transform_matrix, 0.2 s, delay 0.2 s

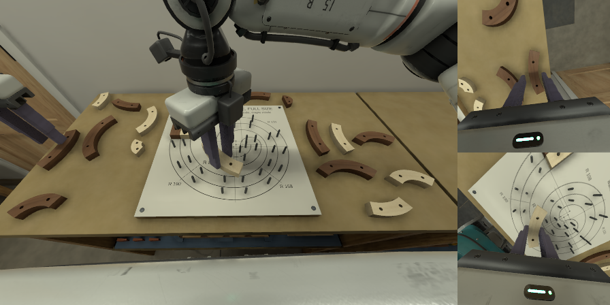R 341 7 90, -3 -4 -100, 72 -69 0, 29. L 446 481 53, 0 0 -100, 6 100 0, 44. Base. Head -2 53. Camera 144 -3 366, 60 -2 -80, -4 -100 0
right matrix: 0.689 0.724 -0.033 0.341 0.723 -0.689 -0.041 0.007 -0.052 0.004 -0.999 0.090; gripper: 0.029
left matrix: -0.998 0.060 0.000 0.446 0.060 0.998 0.000 0.481 0.000 0.000 -1.000 0.053; gripper: 0.044
base: 0.000 0.000 0.000
head: -0.035 0.924

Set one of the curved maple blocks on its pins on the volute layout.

right matrix: 0.473 0.881 -0.023 0.330 0.879 -0.474 -0.046 0.020 -0.052 0.001 -0.999 0.087; gripper: 0.017
left matrix: -0.998 0.060 0.000 0.446 0.060 0.998 -0.001 0.481 0.000 -0.001 -1.000 0.053
